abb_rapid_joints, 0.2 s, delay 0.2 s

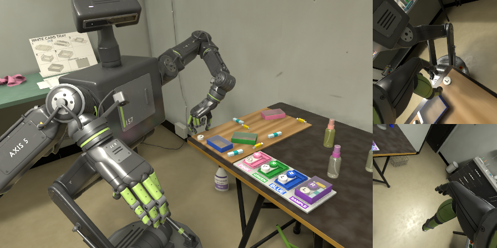R joints 46 75 -12 131 77 -98 42, 379 -328 249, 0 0 -100, 100 0 0, 96, tips 15 -12 123, 21 106 124, 4 106 125, -13 107 122, -28 104 102. L joints 31 100 -53 140 117 -75 -104, 150 292 63, 0 0 -100, 73 68 0, 36, tips 15 -21 124, 23 -72 126, 6 -73 125, -10 -40 66, -21 -39 59. Torso joints 300. Base. Camera 709 -628 620, -51 74 -44, 84 53 -8
T_ROB_R: MoveAbsJ [46.5,74.9,-11.7,130.5,77.4,-98.2,42.5], vmax, fine, tool0;
T_ROB_R: g_MoveTo 96.0;
T_ROB_R: Set_thumb [14.9,-12.0,123.1];
T_ROB_R: Set_index [21.1,105.6,124.2];
T_ROB_R: Set_middle [3.9,106.3,125.3];
T_ROB_R: Set_ring [-12.6,106.7,121.6];
T_ROB_R: Set_little [-28.2,104.3,102.2];
T_ROB_L: MoveAbsJ [30.8,100.0,-52.6,140.2,117.4,-74.8,-103.9], vmax, fine, tool0;
T_ROB_L: g_MoveTo 36.2;
T_ROB_L: Set_thumb [15.4,-21.3,124.3];
T_ROB_L: Set_index [23.4,-72.4,125.7];
T_ROB_L: Set_middle [6.2,-72.5,124.9];
T_ROB_L: Set_ring [-9.7,-39.9,65.5];
T_ROB_L: Set_little [-21.0,-38.9,59.3];
Set_torso [300.4];
Set_base [0.0,0.0,0.0];

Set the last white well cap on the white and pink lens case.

T_ROB_L: MoveAbsJ [29.2,99.5,-54.0,141.6,114.0,-75.9,-107.0], vmax, fine, tool0;
T_ROB_L: g_MoveTo 36.0;
T_ROB_L: Set_thumb [15.2,-21.2,124.3];
T_ROB_L: Set_index [23.3,-73.1,125.8];
T_ROB_L: Set_middle [6.2,-73.3,125.2];
T_ROB_L: Set_ring [-9.7,-40.0,65.7];
T_ROB_L: Set_little [-20.9,-39.5,58.6];
Set_base [-0.1,0.0,0.0];
